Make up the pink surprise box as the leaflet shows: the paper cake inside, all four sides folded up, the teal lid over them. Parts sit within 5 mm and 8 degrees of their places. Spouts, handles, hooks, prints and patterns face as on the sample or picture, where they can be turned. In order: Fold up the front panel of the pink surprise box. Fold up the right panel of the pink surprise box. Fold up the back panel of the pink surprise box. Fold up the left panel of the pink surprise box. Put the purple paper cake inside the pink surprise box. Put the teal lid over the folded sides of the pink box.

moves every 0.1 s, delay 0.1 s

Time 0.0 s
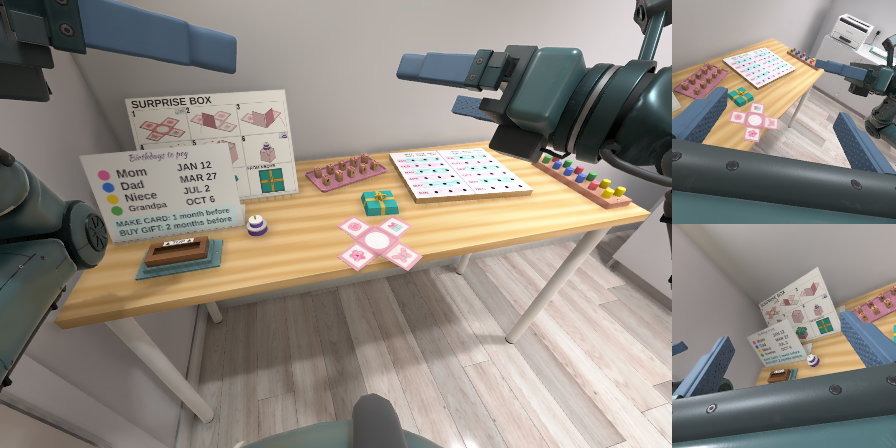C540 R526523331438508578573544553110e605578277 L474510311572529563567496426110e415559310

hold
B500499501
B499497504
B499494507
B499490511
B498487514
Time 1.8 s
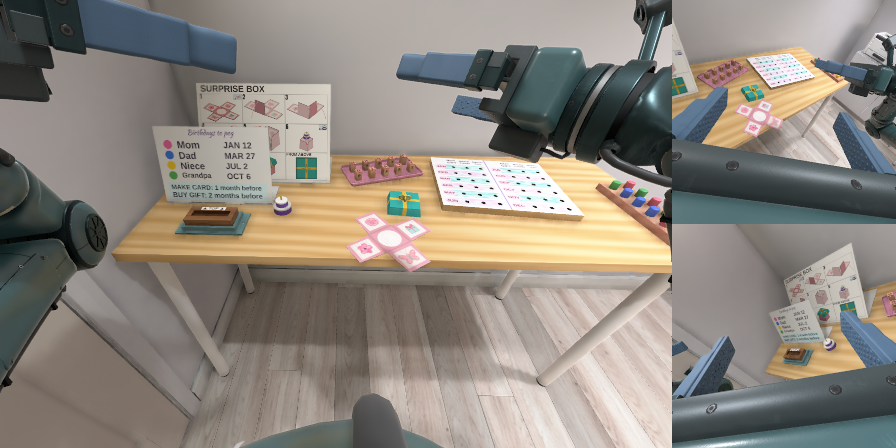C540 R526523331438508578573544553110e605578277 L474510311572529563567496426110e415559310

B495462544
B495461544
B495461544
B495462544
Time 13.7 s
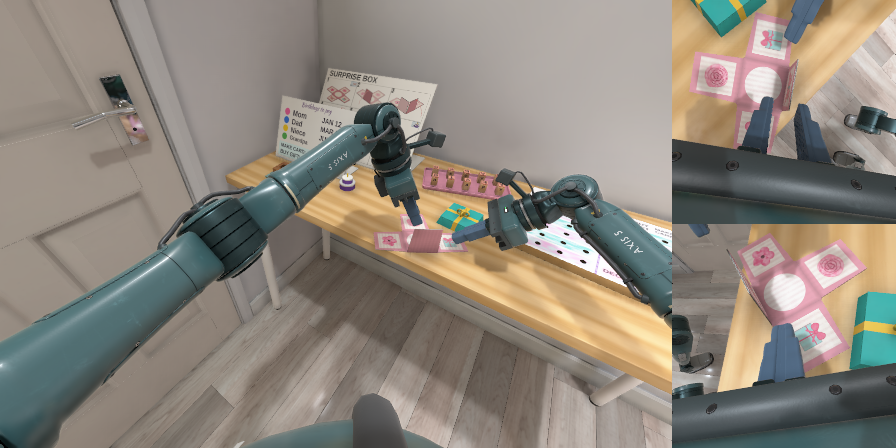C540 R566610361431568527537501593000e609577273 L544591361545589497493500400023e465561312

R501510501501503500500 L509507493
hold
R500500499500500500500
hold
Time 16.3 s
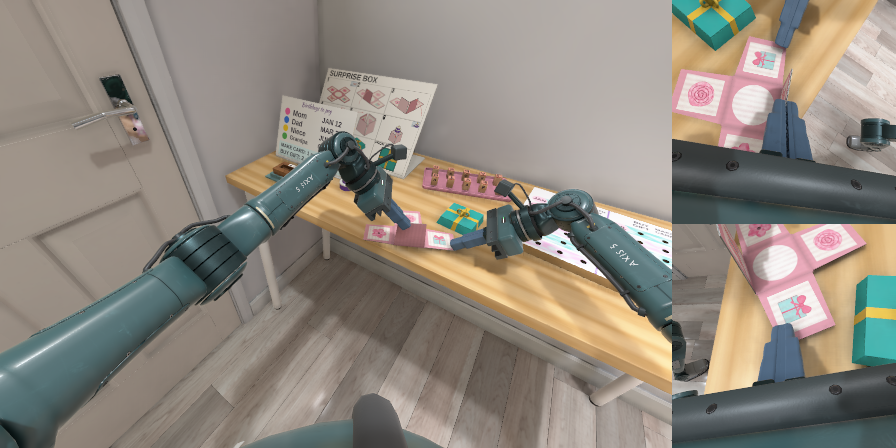C540 R567613361432567530540500592000e609580271 L538598364568572486477503403000e457571311

L485497510499509497500
L488497508500508497500
L488498506500507497500
L492500502500505499500
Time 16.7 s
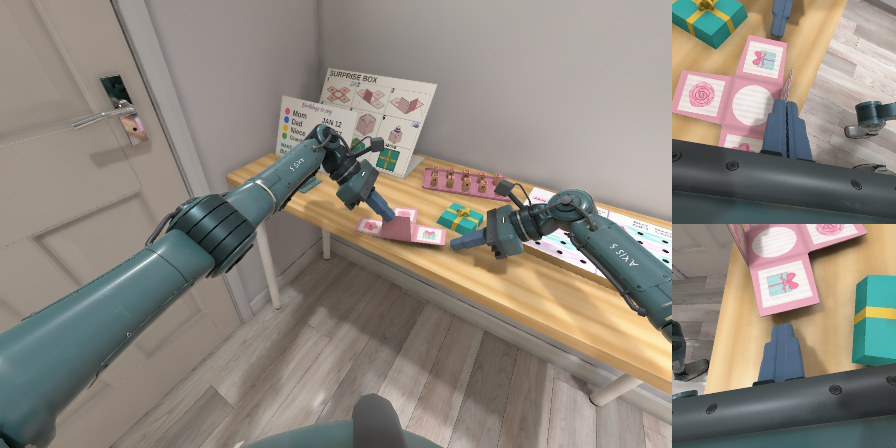C540 R567613361432567530540500592000e609580271 L531597368569568474463503407000e461560313

hold
hold
hold
hold
R492502503
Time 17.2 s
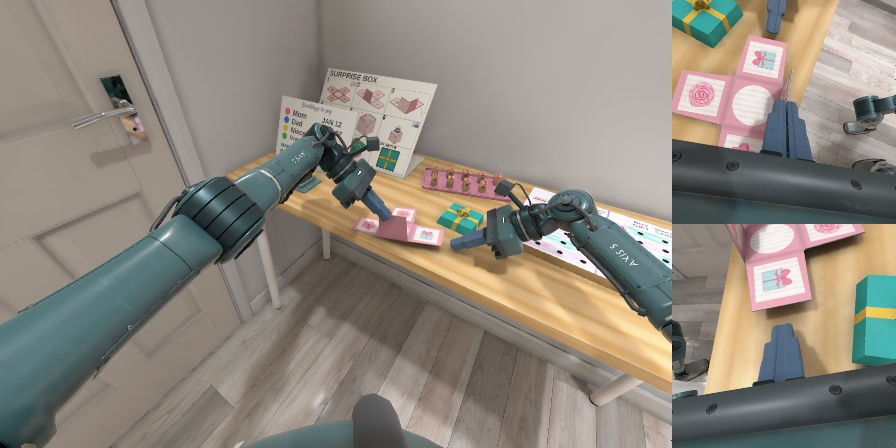C540 R567613361432567530540500592000e609580271 L529597368568567472460503409000e466554313

R484502506
R482497507
R483490507 L501500500
R482483508 L503502500501500503500e509491498
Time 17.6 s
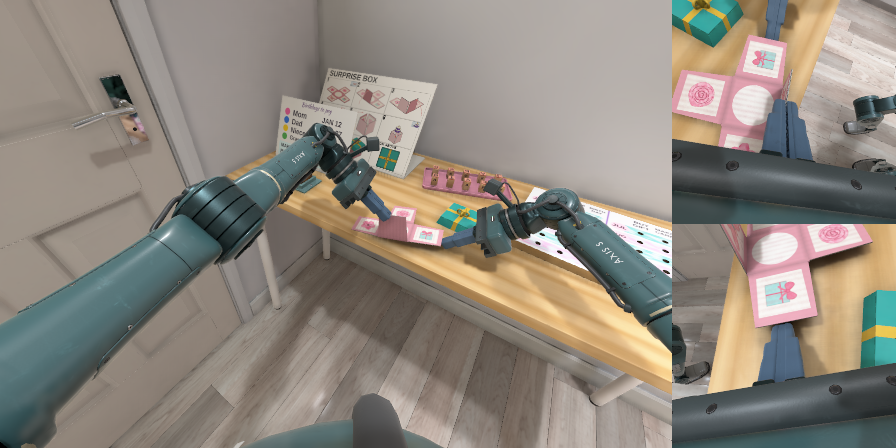C540 R561613363432567530540500592000e607580273 L529597369568568473460503408000e466554313

R480480508e491497511 L506505500502500506500e514487497
R479487509 L505506499503500508500e509497497
R477498510 L504506499503500508500e500507499
R473506512 L502505500e498506499
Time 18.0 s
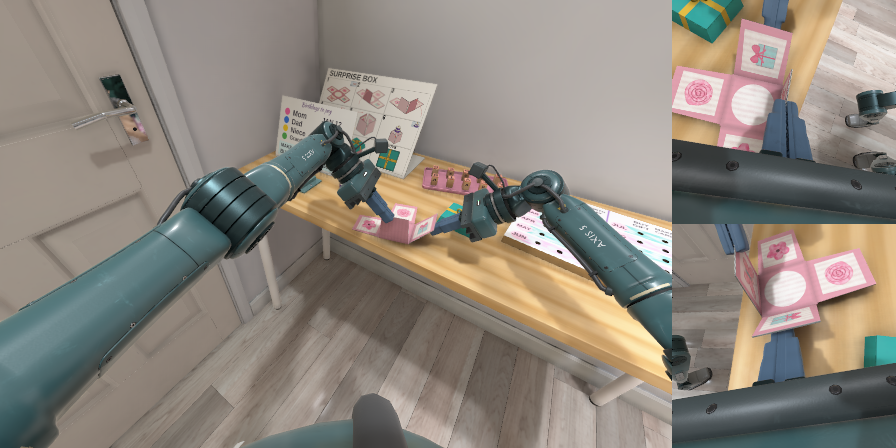C540 R553606367432567530540500592000e603578278 L531598369563574475460503408000e470551312

R470511513 L501502500
R473512512
R472512510
R473510508 L511501493
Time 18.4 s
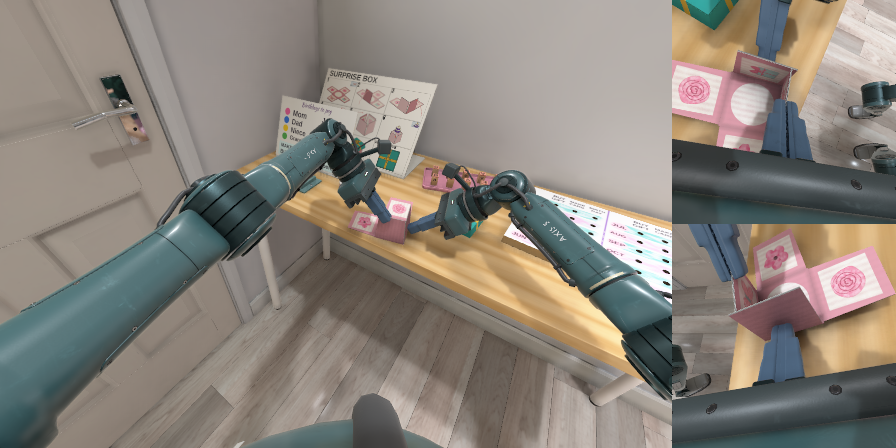C540 R544610372433568530541500591000e596579283 L529599370559578478462503408000e469552313

R475508506501499502500 L515502489
R477504504 L517503488498504496500
hold
L514508488
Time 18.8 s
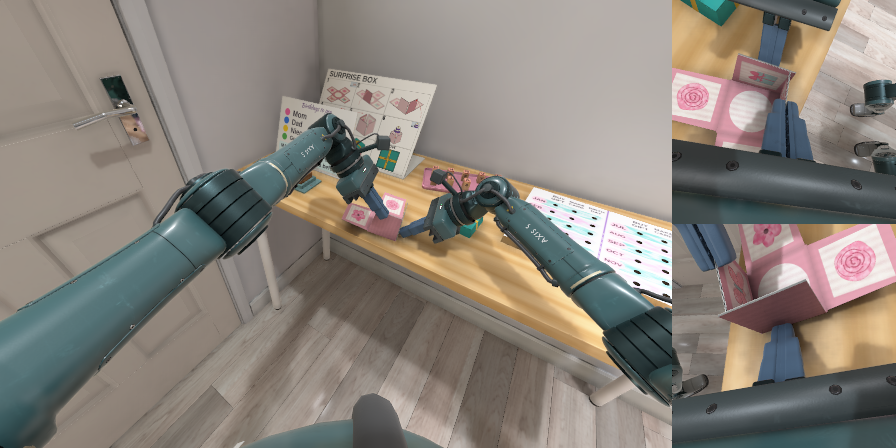C540 R541615374434569530541500591000e592580285 L528598372558579480464503407001e468551313

hold
R483495503
R488487501
R495478498
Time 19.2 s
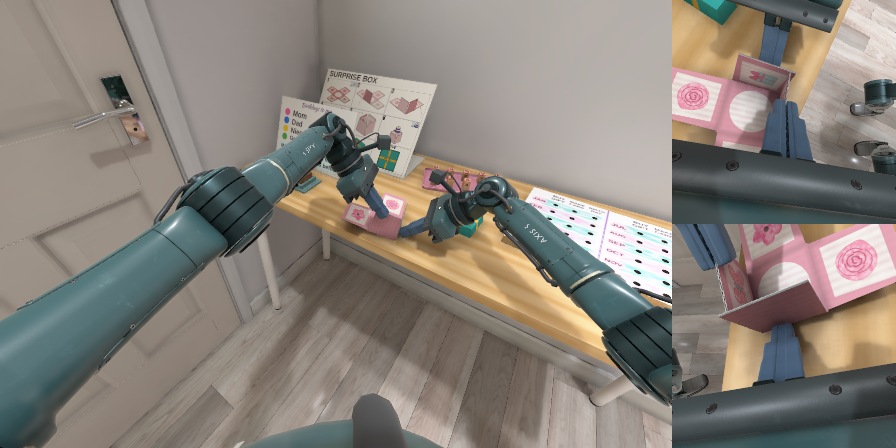C540 R540614374434569530541500591000e592580285 L528597372557579480464503407000e469551313

R507478494
R519484489
R528492487
R533497487
